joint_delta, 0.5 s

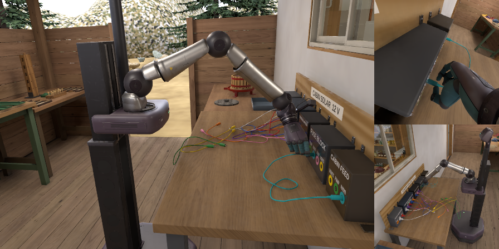R joints -8 67 1 65 123 -51 -35, 721 -30 851, 34 -1 -94, -2 -100 0, 7, tips 16 31 106, 18 63 107, 7 44 65, -10 42 58, -22 41 52. Torso joints 726. Base. Camera 429 -1015 1309, -16 94 -32, 99 15 -5

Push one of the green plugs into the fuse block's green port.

R492427494609481521537501t501499500i499500500m500500508r500499507l501498506 B500500500
